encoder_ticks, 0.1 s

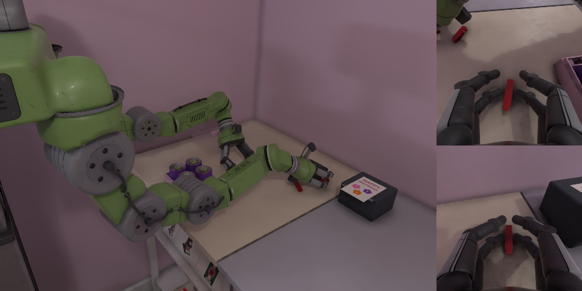R joints -10 22 35 38 -22 -46 141, 821 -154 28, 86 -20 -47, -23 -97 0, 8, tips 18 -12 147, 18 12 147, -18 13 146, -18 -16 147. L joints 2 33 37 26 91 -129 41, 620 44 25, -12 -70 -71, -98 18 0, 32, tips 18 24 147, 18 -24 147, -18 -20 144, -18 18 143. Torso joints 569. Base. Camera -31 -724 654, 51 72 -47, 81 -58 1
1932,2302,2441,2479,1801,1524,3650,8,18,-12,147,18,12,147,-18,13,146,-18,-16,147,2071,2419,2471,2345,3086,585,2519,32,18,24,147,18,-24,147,-18,-20,144,-18,18,143,569,0,0,2048

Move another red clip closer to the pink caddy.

1931,2300,2442,2478,1802,1521,3649,0,18,-1,141,18,-4,139,-18,-2,139,-18,2,139,2071,2420,2471,2345,3085,585,2519,32,18,24,147,18,-24,147,-18,-23,147,-18,23,146,569,0,0,2048
